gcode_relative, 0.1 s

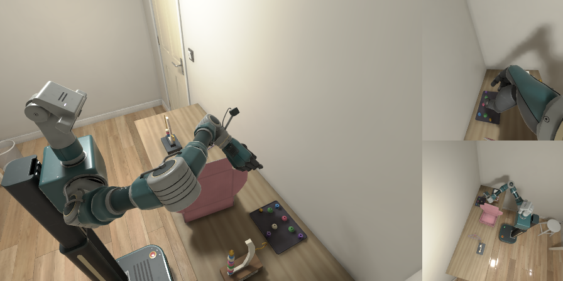R 636 -212 396, 70 -8 -71, -11 -99 1, 21, tips 15 22 124, 15 72 125, 7 43 74, -10 40 66, -21 39 60. Base. Camera 255 -678 1000, 30 70 -65, 90 -42 -4

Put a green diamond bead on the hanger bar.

G91 G1 X1.4 Y-17.5 Z-15.9 A0.0 B0.0 C-0.5 S20.7
